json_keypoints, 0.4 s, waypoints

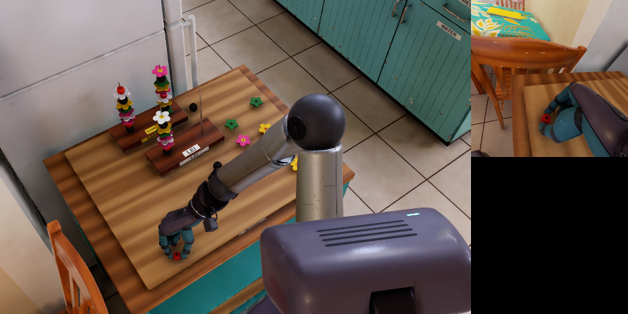R 396 143 30, -28 24 -93, 58 81 3, 9, tips 15 27 125, 16 59 127, 7 43 74, -10 40 66, -21 39 59. Base. Camera -91 335 1141, 47 -35 -81, -58 -82 2
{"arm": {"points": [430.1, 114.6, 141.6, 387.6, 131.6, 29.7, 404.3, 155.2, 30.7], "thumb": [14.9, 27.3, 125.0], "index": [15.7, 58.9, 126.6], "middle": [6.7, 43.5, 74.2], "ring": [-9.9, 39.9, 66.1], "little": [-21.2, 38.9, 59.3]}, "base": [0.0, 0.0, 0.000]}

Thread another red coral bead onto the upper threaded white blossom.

{"arm": {"points": [430.2, 114.5, 141.6, 390.2, 135.2, 29.9, 401.8, 151.5, 30.5], "thumb": [15.9, 36.5, 122.3], "index": [17.0, 48.8, 123.0], "middle": [6.7, 43.5, 71.2], "ring": [-9.9, 39.9, 63.1], "little": [-20.2, 38.9, 56.3]}}
